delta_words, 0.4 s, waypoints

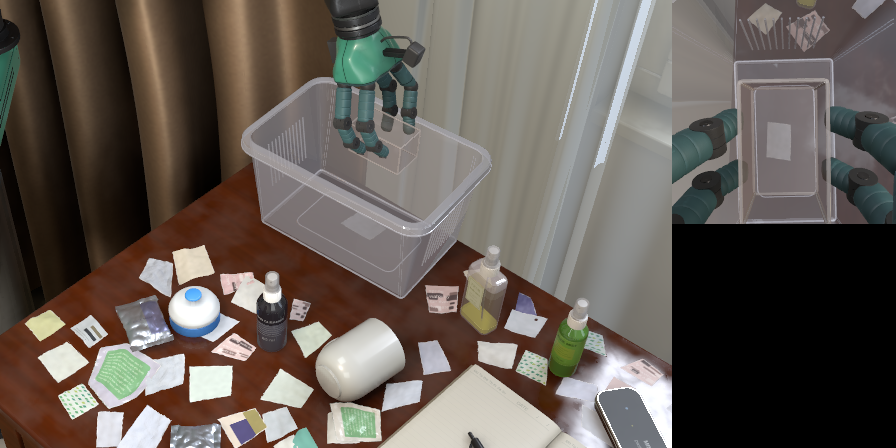R 103 820 1024, 28 94 -20, -59 0 -81, 45, tips 18 -30 147, 18 31 146, -18 31 146, -18 -31 146. Camera 1014, 3 69 72, 100 -5 0

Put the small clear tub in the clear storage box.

R right 27 down 93 near 19 tipaway 0 close 15t500509498i500487497m500487497r500513497
